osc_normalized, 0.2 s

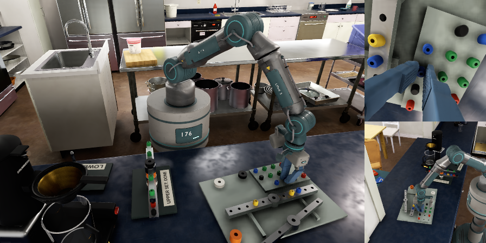R 595 232 37, 0 0 -100, -100 5 0, 13. Base. Camera 1120 -377 720, -81 29 -52, 34 94 -1

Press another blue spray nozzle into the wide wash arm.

[0.010, -0.011, 0.114, 0.000, 0.000, 0.000, 0.99, 0.000, 0.000, 0.000]
